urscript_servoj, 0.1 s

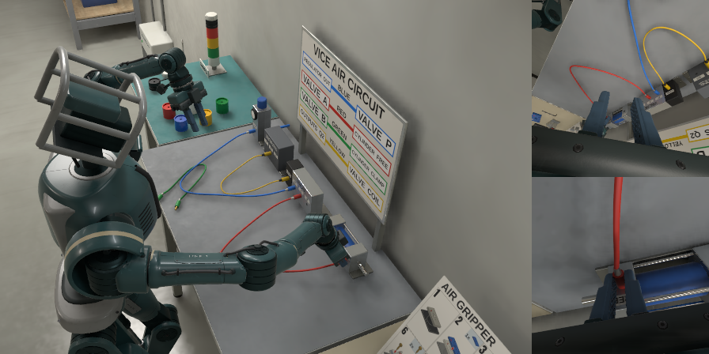R joints 86 11 -112 60 -102 48 -132, 655 -60 52, 45 9 -89, -19 98 1, 13. L joints 117 100 -86 129 114 -92 -15, 311 340 304, 27 -32 -91, 77 64 0, 30. Torso joints 445. Base. Camera 194 -1023 1269, 18 74 -65, 97 -22 1
servoj([1.5096, 0.1987, -1.9545, 1.0414, -1.7844, 0.8382, -2.3046]) # right
rq_move(226) # right
servoj([2.0357, 1.7384, -1.5003, 2.2560, 1.9845, -1.6043, -0.2663]) # left
rq_move(186) # left
set_torso([0.445])
set_base([0.000, 0.000, 0.0000])

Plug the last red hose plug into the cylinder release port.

servoj([1.5122, 0.1999, -1.9587, 1.0492, -1.7968, 0.8348, -2.2908]) # right
rq_move(200) # right
set_base([0.000, 0.000, -0.0002])
